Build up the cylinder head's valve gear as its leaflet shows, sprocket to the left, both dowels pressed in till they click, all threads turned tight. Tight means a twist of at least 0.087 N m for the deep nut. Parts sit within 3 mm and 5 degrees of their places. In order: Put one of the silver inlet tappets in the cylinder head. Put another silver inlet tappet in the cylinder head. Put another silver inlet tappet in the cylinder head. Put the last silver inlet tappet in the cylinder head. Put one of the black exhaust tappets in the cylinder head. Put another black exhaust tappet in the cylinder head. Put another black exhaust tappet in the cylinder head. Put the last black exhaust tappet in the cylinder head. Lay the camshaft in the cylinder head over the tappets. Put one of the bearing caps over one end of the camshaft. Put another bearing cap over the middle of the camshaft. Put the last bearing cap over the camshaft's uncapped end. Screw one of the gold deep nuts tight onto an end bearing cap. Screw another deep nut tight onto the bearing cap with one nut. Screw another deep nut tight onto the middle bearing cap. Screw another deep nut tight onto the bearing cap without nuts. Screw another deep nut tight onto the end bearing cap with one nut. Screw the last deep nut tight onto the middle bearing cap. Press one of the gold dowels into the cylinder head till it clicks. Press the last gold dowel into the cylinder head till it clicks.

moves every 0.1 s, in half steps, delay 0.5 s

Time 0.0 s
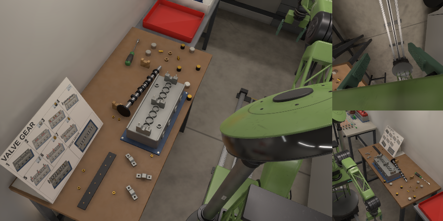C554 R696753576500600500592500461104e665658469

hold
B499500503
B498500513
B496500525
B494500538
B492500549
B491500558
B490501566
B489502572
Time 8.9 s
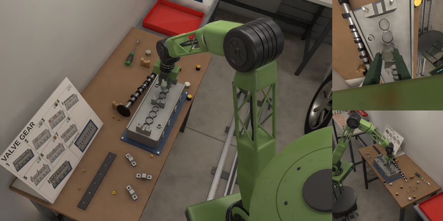C554 R524769480500600500593500463031e571629407

hold
hold
hold
hold
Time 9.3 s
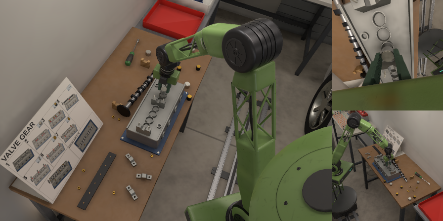C554 R524771479500600500593500462031e570629408

hold
R499510502
R499518502
R499522502
R500518500
R499518502
R500518500
R500518500
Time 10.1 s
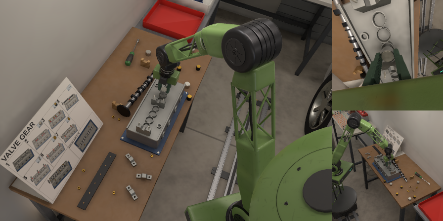C554 R524774479500600500593500462031e569630409

R500514500
R500508500
hold
hold
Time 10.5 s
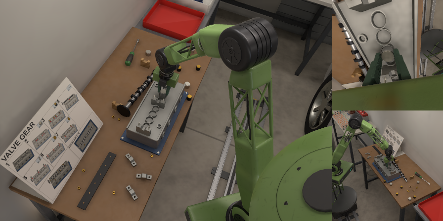C554 R524777479500600500593500462031e568631411

R500500500500500500510
R500498500500500500509
hold
hold
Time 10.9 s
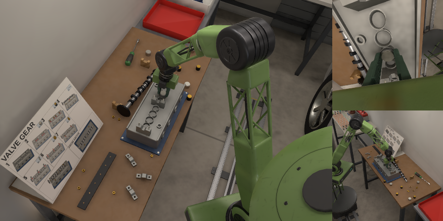C554 R524779479500600500593500462031e567632412

hold
hold
hold
hold
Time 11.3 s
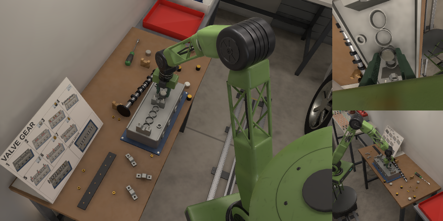C554 R524779479500600500593500462040e568632412

R500496500
R500492500
R500484500
R500476500500500500509
R504468505
R506462515
R513458533
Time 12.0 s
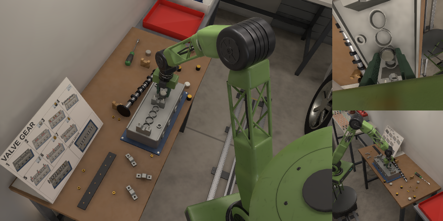C554 R524778479500600500593500462040e568631412

R520458549
R530462569
R538468585
R542480596
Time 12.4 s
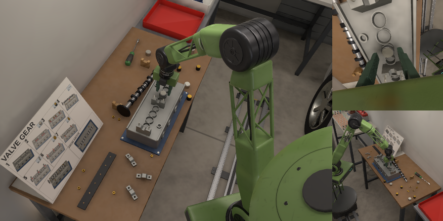C554 R525771481500600500593500462049e570629409

R544494600
R545506601
R545514601
R544524600
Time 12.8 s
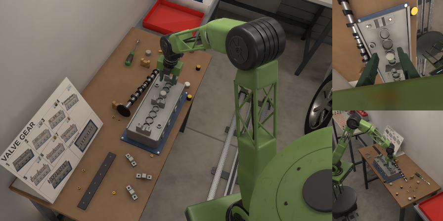C554 R530763492500600500593500462049e575630413

R542534599
R543538597
R543538597
R543538597
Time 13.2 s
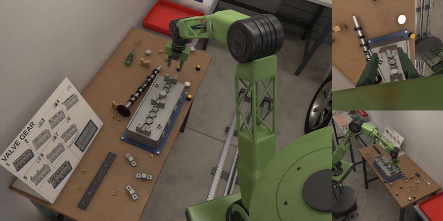C554 R539763514500600500593500462049e578637427

R543538597
R542536596
R541538598
R542538596
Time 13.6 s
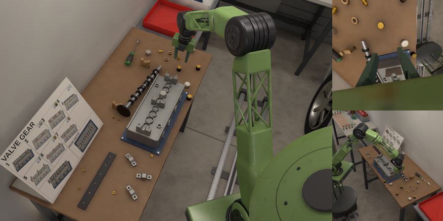C554 R549769535500600500593500462049e581648444

R542538596
R540534589
R534532580
R526524561
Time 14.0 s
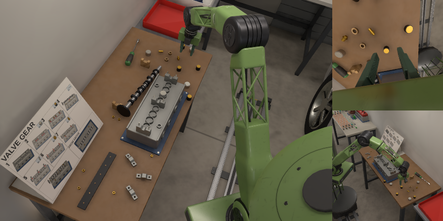C554 R558777557500600500593500462049e584662460

R520516543
R510508526
R505504514
hold
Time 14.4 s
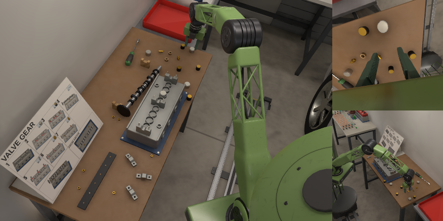C554 R567785577500600500593500462049e588677475

R500502500
hold
R500500500
hold
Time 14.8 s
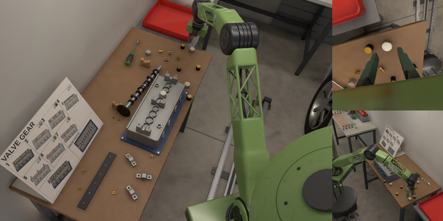C554 R570788585500600500593500462049e589683479

hold
hold
R500512500
R500526500
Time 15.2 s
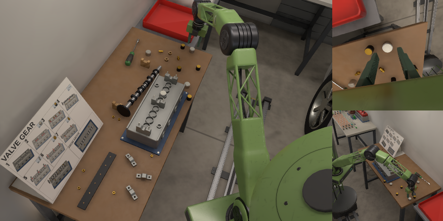C554 R570789585500600500593500462049e589683479

R500538500
R500542500
R500538500
R500530500500500500471
R500516500
R500504500
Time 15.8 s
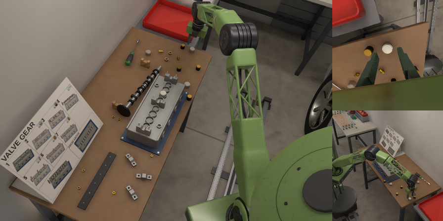C554 R570792585500600500593500462049e589685481

hold
hold
hold
hold
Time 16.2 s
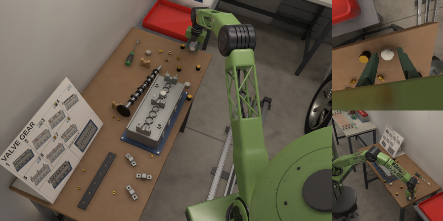C554 R570800585500600500593500462046e589687482

hold
R500496500
R498490499
R497478498
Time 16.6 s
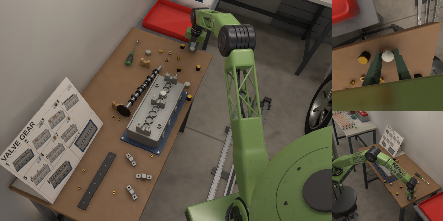C554 R570800585500600500593500462031e589687482

R496468492
R488458470
R476454446
R467452426
R464456416
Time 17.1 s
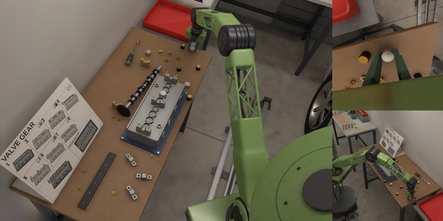C554 R570798585500600500593500462031e589686481

R460456411
R458454407
R458454407
R460454408
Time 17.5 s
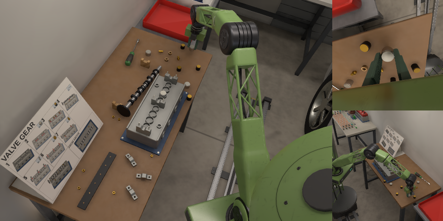C554 R566789577500600501593500462031e587675472

R460454408
R460454408
R458452407
R458454407
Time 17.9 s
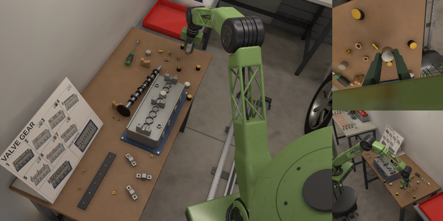C554 R558780557500600501593500462031e583659457

R458454407
R458458407
R458464404
R457474403
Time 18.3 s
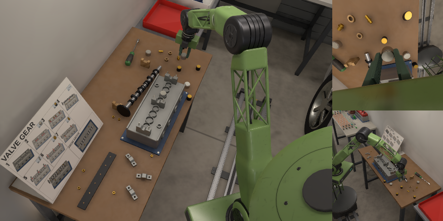C554 R549770537500600501593500462031e580646441

R457490403
R458508404
R465530417
R471546437
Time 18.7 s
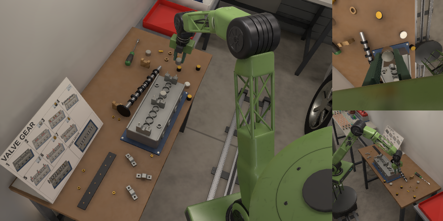C554 R540761517500600501593500462031e578635424

R481548460
R490540477
R497526490
R497512498
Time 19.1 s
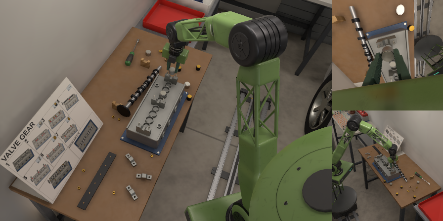C554 R531760496500600501593500462031e575630412

hold
R500500500
hold
hold
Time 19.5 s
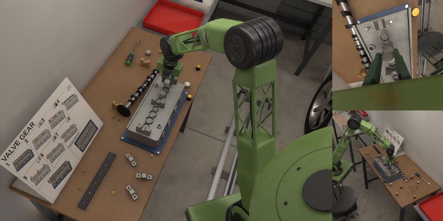C554 R528770488500600500593500462031e572631413

R500500500
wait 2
R500510500
R500518500
R502522501
R502520501
R500518500
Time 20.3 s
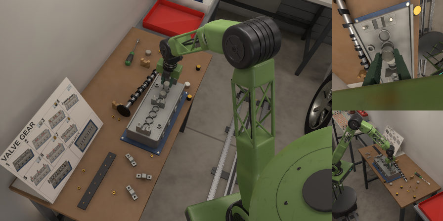C554 R528771488500600500593500462031e572631413

R500516500
R500514500
R500514500
hold
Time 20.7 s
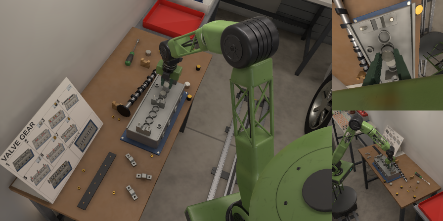C554 R528774488500600500593500462031e570632415

R500502500
hold
hold
R500498500500500500510
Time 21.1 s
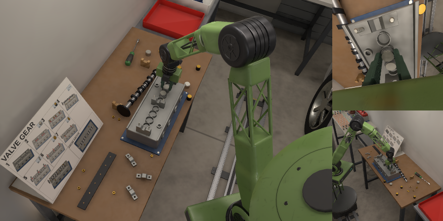C554 R528778488500600500593500462031e569634417

R500498500500500500509
hold
hold
hold
